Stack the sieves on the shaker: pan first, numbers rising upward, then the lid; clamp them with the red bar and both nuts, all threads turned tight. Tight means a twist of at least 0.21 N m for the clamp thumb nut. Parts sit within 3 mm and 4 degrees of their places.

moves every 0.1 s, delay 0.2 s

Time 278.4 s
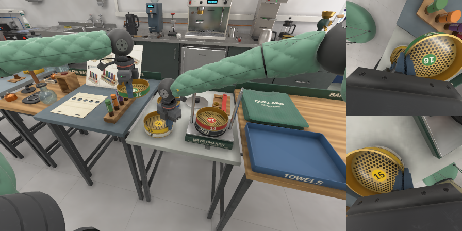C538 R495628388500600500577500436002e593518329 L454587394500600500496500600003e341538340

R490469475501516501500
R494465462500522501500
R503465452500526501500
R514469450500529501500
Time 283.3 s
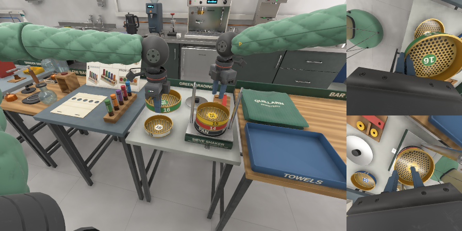C538 R554593407499600500557500418034e627505307 L490588365499600501527500596003e366521360

R522537535501467499500 L552505476500511499500e558485530
R515529524501475499500 L554508486500510499500e560490529
R508518513501485500500 L553510498500510499500e560495526
R504508505501493500500 L553511512500508499500e557502524
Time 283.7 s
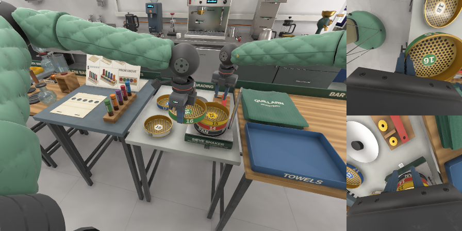C538 R563608422500600499588500452034e624521315 L511591355499600501542500591003e389513371

L549511526501504499500e550507520
R500499499 L537509535501502499500e536511515
R499499499501500500500 L526506539e524510510
L515503533
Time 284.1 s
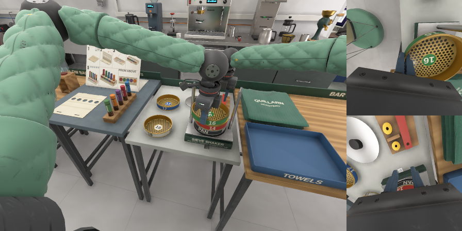C538 R563610424500600500591500458034e623523315 L531597364499600500550500587003e410513379

L508500524
L503498512
hold
hold
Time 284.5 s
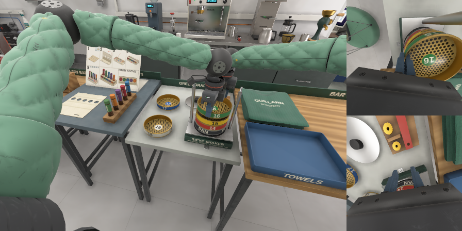C538 R563610423500600500591500458034e624523315 L536598374500600500550500587003e413515380

L500503500
L500508500
L500509500
L500506499
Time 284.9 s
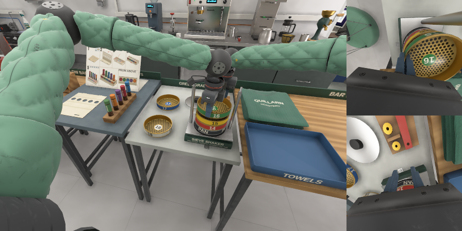C538 R563610424500600500591500458034e624523315 L536601375500600500550500587003e413516381

hold
hold
hold
hold
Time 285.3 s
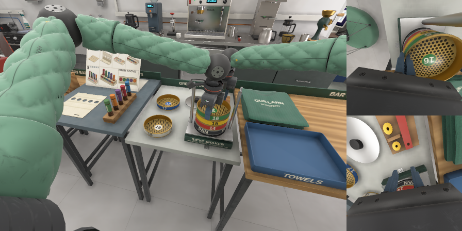C538 R563610424500600500591500458034e624523315 L536602375500600500550500587003e413517381

L501499499500500500531
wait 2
L500499499
L500499499
hold
